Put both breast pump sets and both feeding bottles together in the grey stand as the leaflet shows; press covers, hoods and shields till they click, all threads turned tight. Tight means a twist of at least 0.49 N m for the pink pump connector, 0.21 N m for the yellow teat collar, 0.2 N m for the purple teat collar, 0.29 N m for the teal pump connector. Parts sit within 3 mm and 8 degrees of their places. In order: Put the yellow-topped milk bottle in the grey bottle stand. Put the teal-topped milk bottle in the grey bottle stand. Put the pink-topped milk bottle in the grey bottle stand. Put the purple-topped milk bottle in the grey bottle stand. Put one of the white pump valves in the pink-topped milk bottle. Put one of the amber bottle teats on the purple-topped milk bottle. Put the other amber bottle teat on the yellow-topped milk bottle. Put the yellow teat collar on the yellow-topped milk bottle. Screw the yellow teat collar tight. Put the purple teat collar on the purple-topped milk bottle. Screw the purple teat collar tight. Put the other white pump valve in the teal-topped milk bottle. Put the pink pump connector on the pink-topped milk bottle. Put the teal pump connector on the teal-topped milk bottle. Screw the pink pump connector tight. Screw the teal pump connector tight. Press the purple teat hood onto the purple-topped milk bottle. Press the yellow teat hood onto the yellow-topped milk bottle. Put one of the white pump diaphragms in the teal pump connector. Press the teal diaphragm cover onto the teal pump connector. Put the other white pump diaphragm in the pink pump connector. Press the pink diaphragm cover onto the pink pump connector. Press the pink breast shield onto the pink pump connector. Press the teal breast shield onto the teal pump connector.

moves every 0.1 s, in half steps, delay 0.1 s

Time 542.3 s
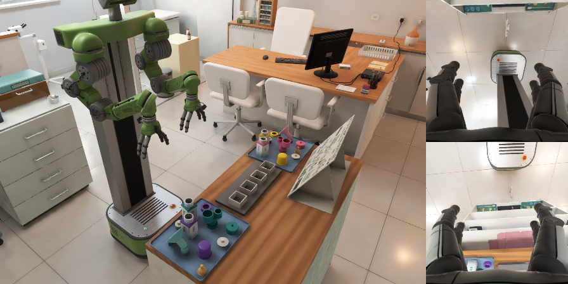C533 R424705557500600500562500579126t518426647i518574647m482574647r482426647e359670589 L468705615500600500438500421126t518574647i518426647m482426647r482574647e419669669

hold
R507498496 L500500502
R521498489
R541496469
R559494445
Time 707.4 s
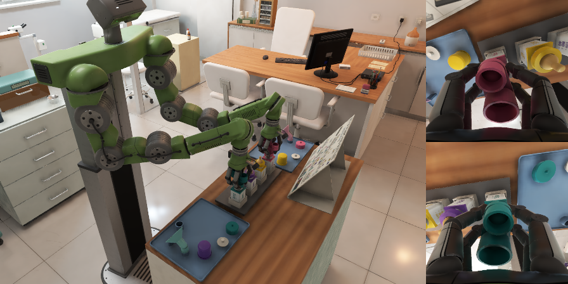C533 R522705494500600500433500426023t519480645i518519645m482518645r482480646e446656485 L561705549500600500420500440027t519522646i518479646m482483646r482518646e490670561

Rt499526487i500462479m500464480r500538479 Lt499475488i500536481m500533482r500467482
R498498500500504500500t498529485i500458475m500460476r500542475 L496496499500504498500i500537481r500466482
R498498500500518500500t498530484i500457473m500458474r500543473 L496498499500516500500t499474488i500538480m500534481r500465481
R496498499500538498500 L496498499500536500500i500539479m500535480r500464480
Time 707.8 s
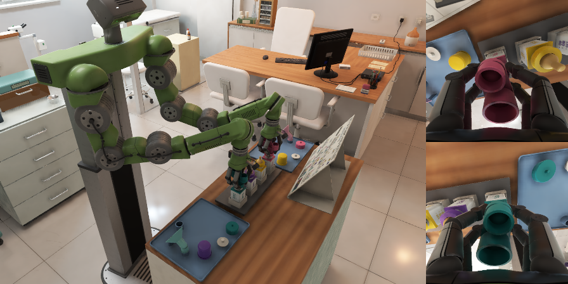C533 R522705494500600500431500427022t520481645i518519645m482518645r482481646e446656485 L561705549500600500419500442026t520521646i518479646m482483645r482518646e490670561

R496498499500570498500 L498498500500564500500t498474487i500540478m500536479r500464479
R496498499500596500500 L498498500500590500500t498473487r500463479
R498498500500610500500 L496498499500604500500t498471485i500543474m500539476r500460475
R498500501500614500500 L496498499500608500500t498468483i500546471m500542473r500457473
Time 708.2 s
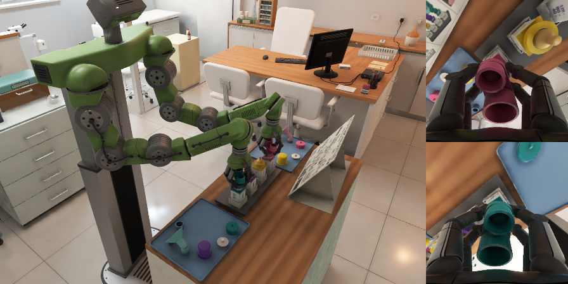C533 R522705494500600500403500475022t520481645i518519645m482518645r482481645e446658485 L561705549500600500400500490025t520520646i518479646m482483645r482518645e489669561

R498500501500616500500 L496498499500610500500
R496498499500616500500 L496498499500610500500
R496498499500618498500 L496498499500612500500
R498498500500618498500 L496498499500610500500
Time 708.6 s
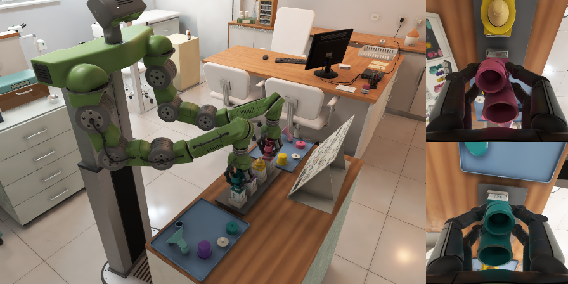C533 R522705494500600500418500557022t520481645i518519645m482518645r482481645e448663486 L561705549500600500425500566025t520520646i518479646m482483645r482518645e488666561

R498498500500618500500 L496498499500610500500
R498498500500616500500 L496498499502612500500
R496498501500616500500 L496498499502612500500
R496498499500616500500 L496498501500610500500
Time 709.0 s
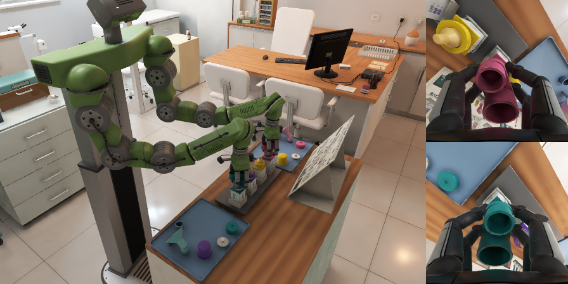C533 R522705494500600499490501600022t520481645i518519645m482518645r482481645e449667486 L561705549501600500497500600025t520520646i518479646m482483645r482518645e487662561

R498498500500618498500 L496498501500610500500
R498498500500618498500 L496498501500612500500i501546471m501542473r501458473
R496498499500616500500 L496498499502610500500
R496498499502616500500 L496498501502610500500
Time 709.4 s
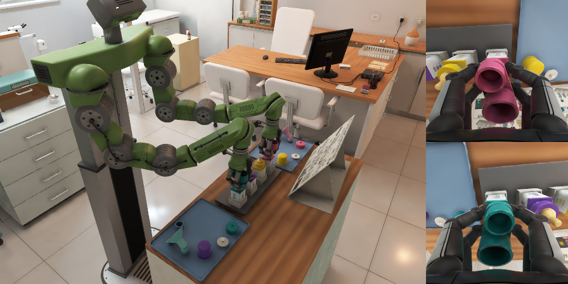C533 R522706494500600499569501572022t520481645i518519645m482518645r482481645e450670486 L561705549500600499571501570025t520520646i518479646m482483645r482518645e486658562

R496498499502618499500 L496498501502612500500i501546471m501542474r501458474
R496498499500616498500 L496498501500610500500
R496498501500610500500 L496498501500604500500
R498498501500598500500 L498498501500592498500i501546470m501542473r501458473e500472498
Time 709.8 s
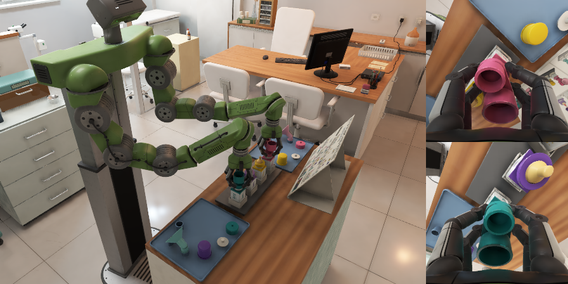C533 R522706494499600500600501495022t520481645i518519645m482518645r482481645e450671486 L561705549499600499600501497025t520520645i518479646m482483645r482518645e485654562

R498498500500572498500 L498498500500568498500i501546471m501542474r501458474
R496498499500544498500 L498498501502542500500i501546471m501542474r501458474
R496498499500520498500 L498498501i501546471m501542474r501458473e505504497
Ri501457473m501458474r501543473 Li501546471m501542474r501458474
